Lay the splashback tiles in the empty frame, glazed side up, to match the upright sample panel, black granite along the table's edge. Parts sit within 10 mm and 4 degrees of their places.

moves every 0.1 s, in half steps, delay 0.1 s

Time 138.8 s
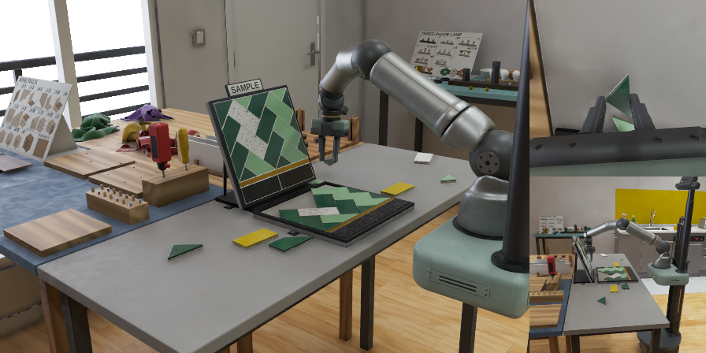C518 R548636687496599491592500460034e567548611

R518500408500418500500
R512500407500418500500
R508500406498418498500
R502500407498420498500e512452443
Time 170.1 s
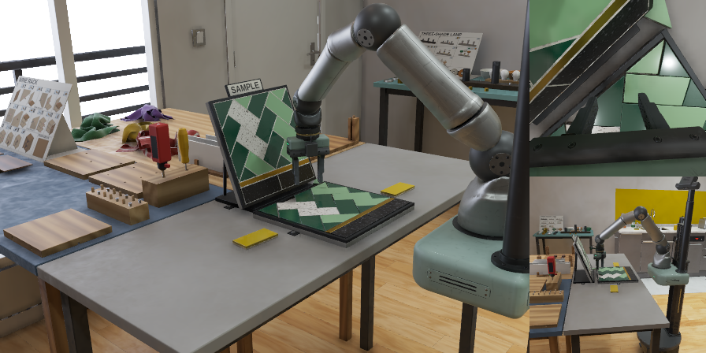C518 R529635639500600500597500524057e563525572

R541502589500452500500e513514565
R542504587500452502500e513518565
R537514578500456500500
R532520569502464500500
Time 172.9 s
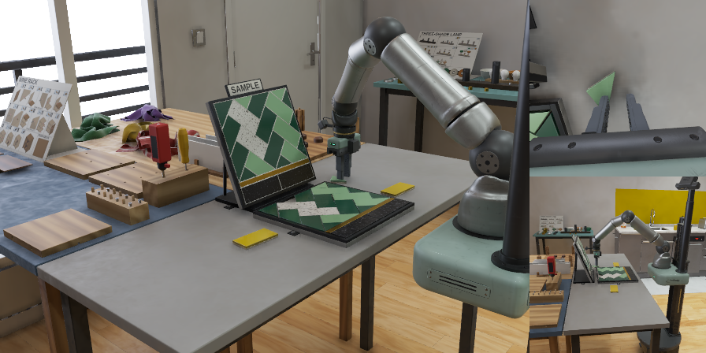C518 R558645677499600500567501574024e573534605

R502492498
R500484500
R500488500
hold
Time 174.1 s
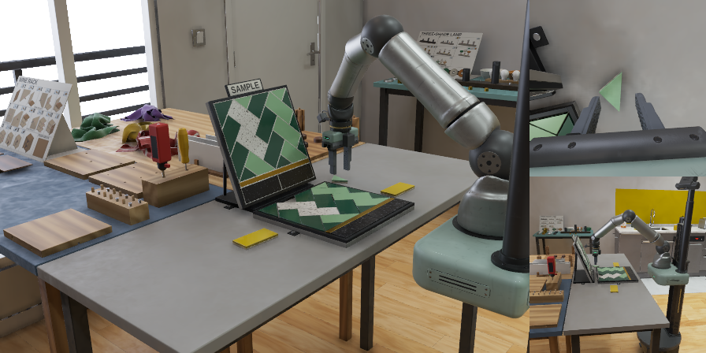C518 R554640675500600501579500561049e570533600

R494526499
R500522500
R500516500
hold
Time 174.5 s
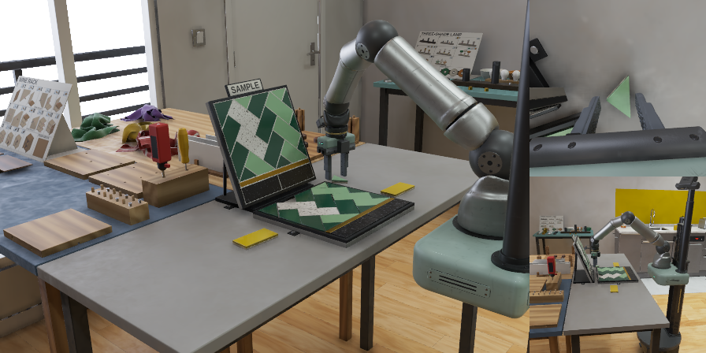C518 R551645675500600500584500553049e568536601

R500502500
hold
hold
R500500500500500500460
R500500500500500500460
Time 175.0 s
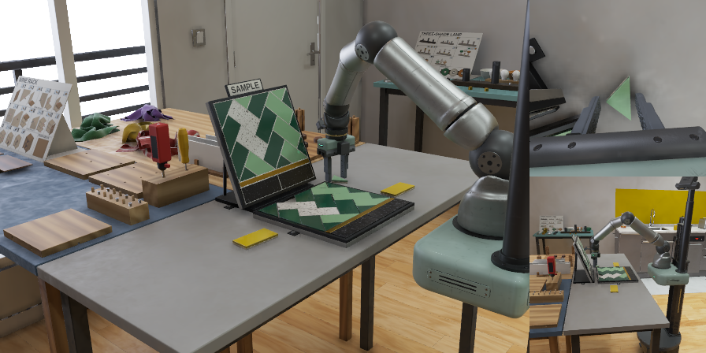C518 R551646675500600501584500554049e567536601

R500500500500500500460
R500500500500500500490
R500486500500500500490
R500458500500500500490
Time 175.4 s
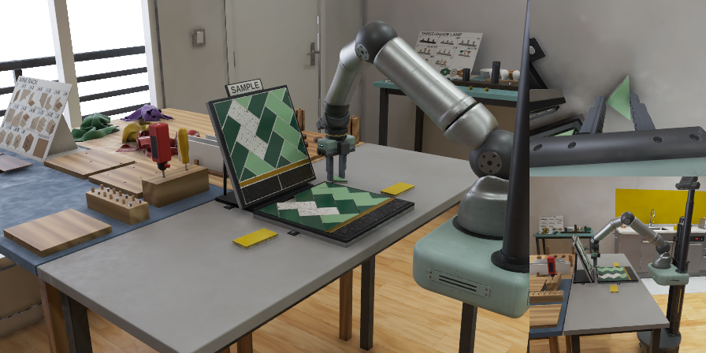C518 R551645675500600500584500554034e567536601

R497448493500494500500
R488458482498482500500
R476478468498468500500
R467492451500452500500
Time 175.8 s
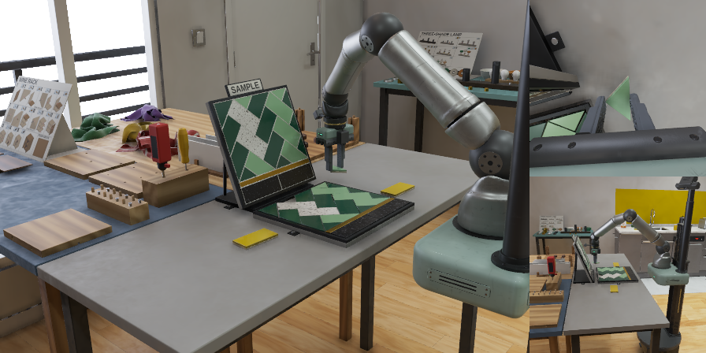C518 R550636672500600500579500562034e570532598

R457498437500438500500
R450500428500428500500e501478464
R446500425500424500500e501480464
R447500423500424500500e503480468
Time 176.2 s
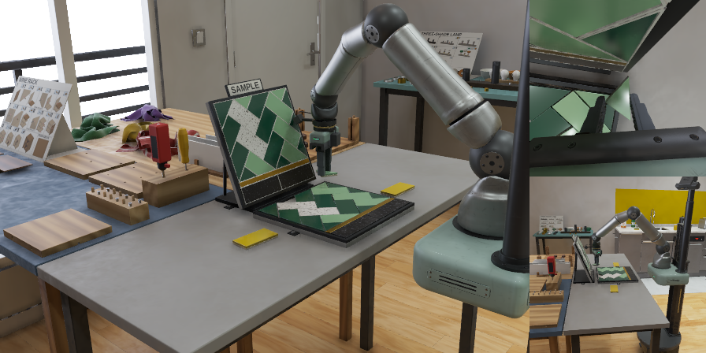C518 R540636658500600500540500592034e571526591

R449500424500424500500
R447500423500424500500
R447500423498424500500
R447498423500424500500
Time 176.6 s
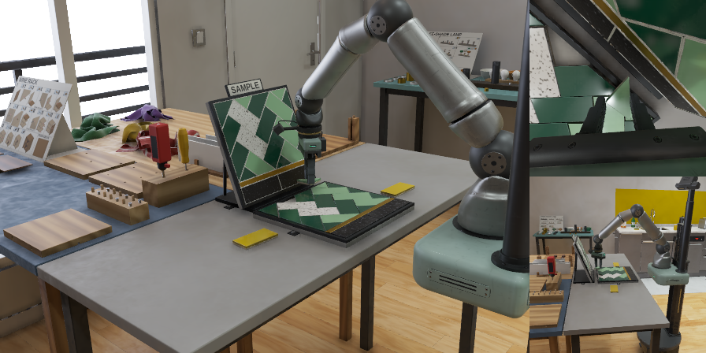C518 R528636641500600500482500598034e572522584

R450500428500428500500
R455504435500436500500
R465508450500448500500
R477512464500464500500
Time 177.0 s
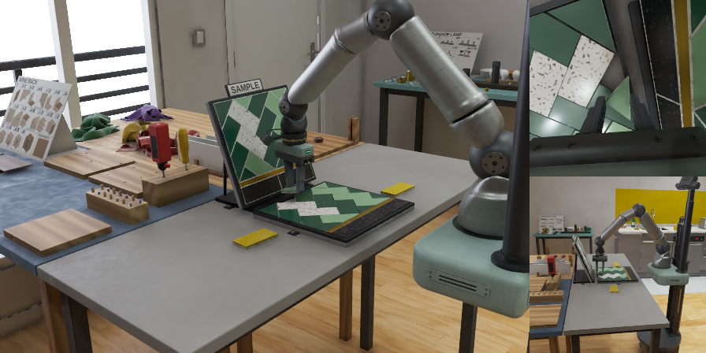C518 R517636626500600500435500576034e571521580

R485510480498480502500
hold
R500500500500498500500
hold
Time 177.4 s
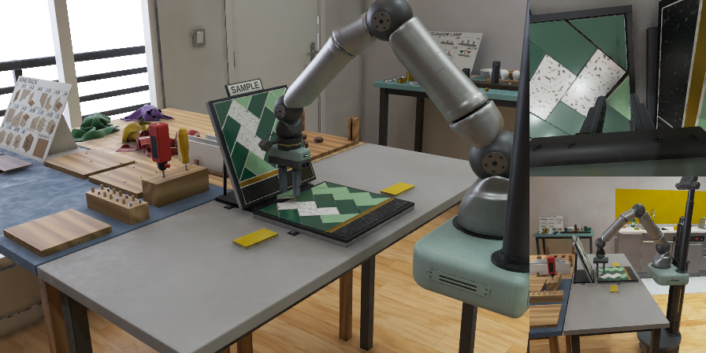C518 R515638622500600499426500567034e571521580

hold
R500508500
R500516498
R500520498e488510496
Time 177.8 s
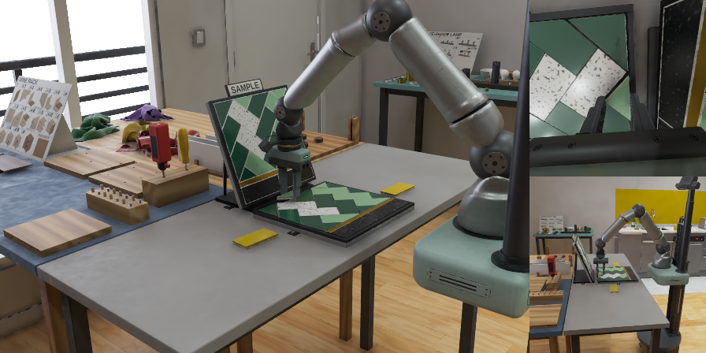C518 R515639622500600500425500567034e570522580

R502518500
R500510500
hold
R500500500
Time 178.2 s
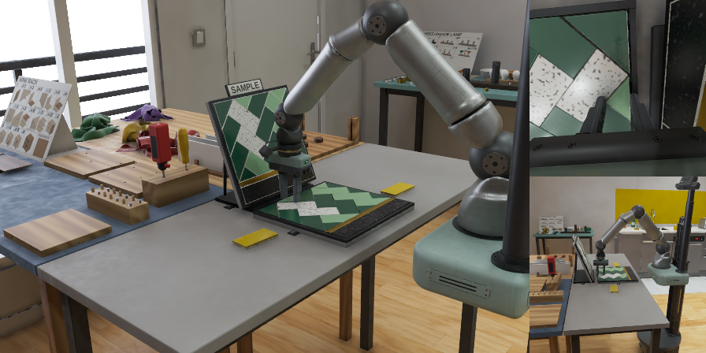C518 R515642622500600500426500567034e568523580

hold
hold
R500500500500500500512
hold
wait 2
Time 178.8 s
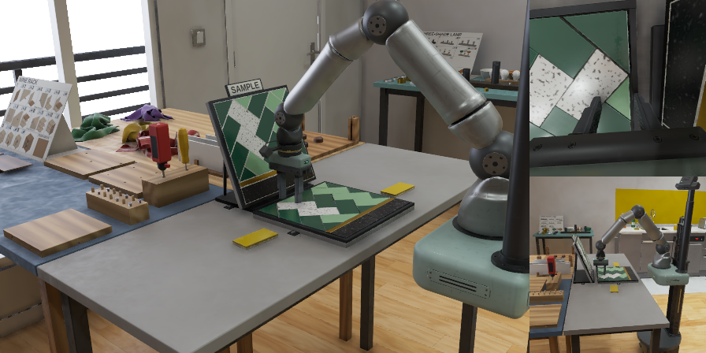C518 R515642622500600500426500567046e568523580

R500498500
R500484500
R502470498
R507462493
R514462486
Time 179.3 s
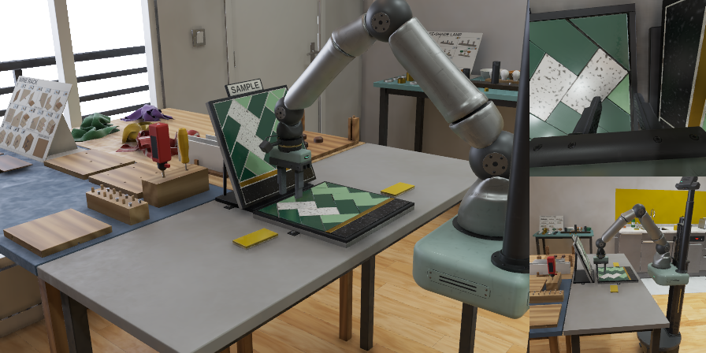C518 R515638621500600500425500567046e570522579

R526464477
R537466469
R542450462
R547436458
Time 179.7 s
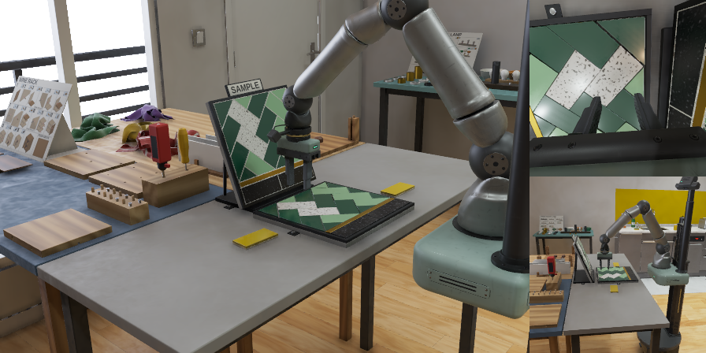C518 R522629616500600500426500567046e577515575

R549434457
R547442458
R542452462
R537460467500500498500
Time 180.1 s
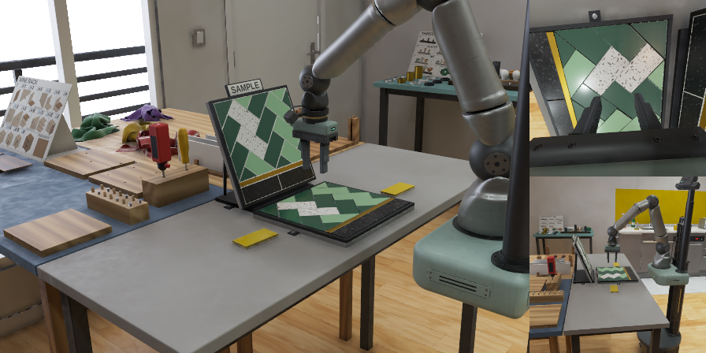C518 R532616606499600500426500567046e593506566

R526470476
R516480484
R509490493
hold
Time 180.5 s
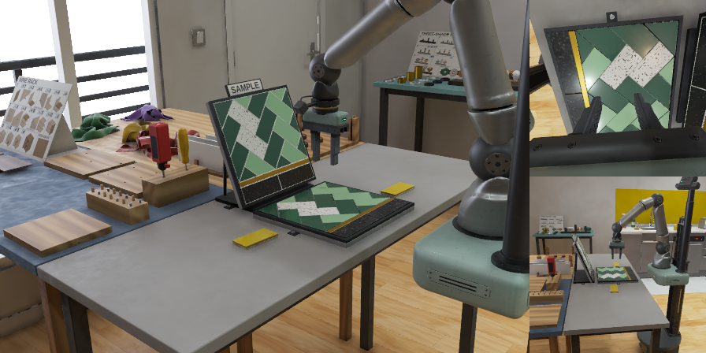C518 R537610602500600500426500567046e602503562

hold
hold
hold
hold
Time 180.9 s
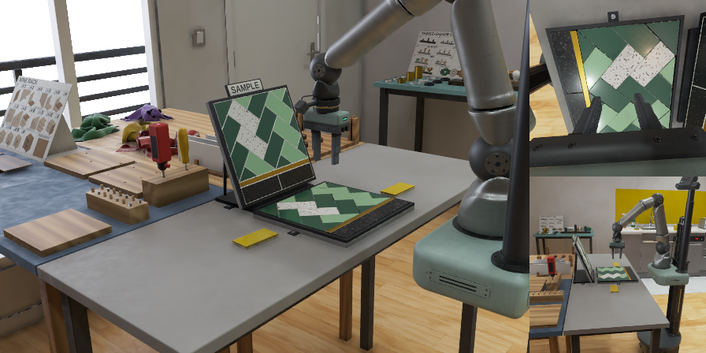C518 R537610602500600500426500567046e603502562

hold
hold
hold
hold
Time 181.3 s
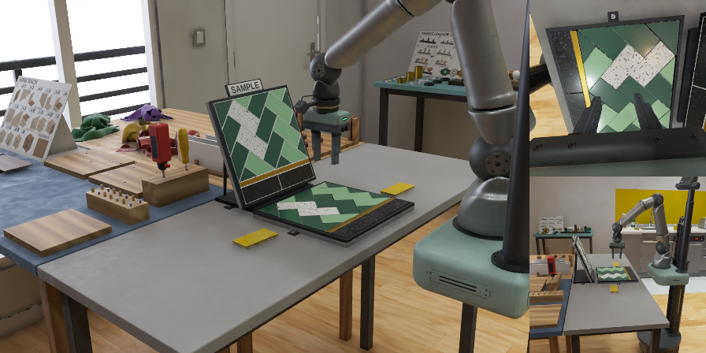C518 R537610602500600500426500567046e603502562

hold
hold
hold
hold
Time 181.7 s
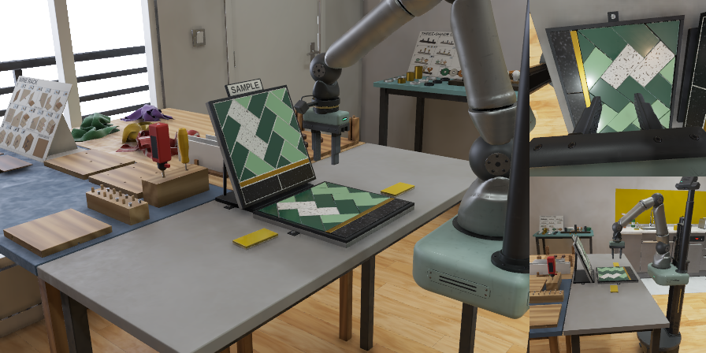C518 R537610602500600500426500567046e603502562

done
